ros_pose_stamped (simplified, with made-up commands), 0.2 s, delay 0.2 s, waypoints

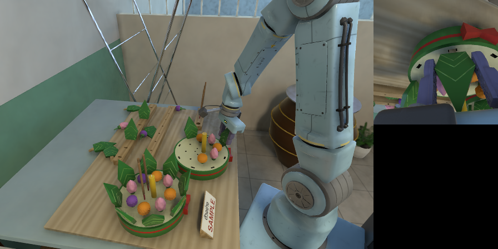R 364 -137 88, 11 10 -99, -84 55 -4, 41. Base. Camera 121 448 547, 47 -68 -56, -82 -57 1
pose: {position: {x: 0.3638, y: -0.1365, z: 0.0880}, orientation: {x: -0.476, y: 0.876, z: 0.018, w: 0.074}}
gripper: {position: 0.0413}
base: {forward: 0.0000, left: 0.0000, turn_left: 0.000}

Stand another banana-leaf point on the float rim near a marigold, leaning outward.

pose: {position: {x: 0.3636, y: -0.1364, z: 0.0708}, orientation: {x: -0.478, y: 0.875, z: 0.022, w: 0.070}}
gripper: {position: 0.0369}
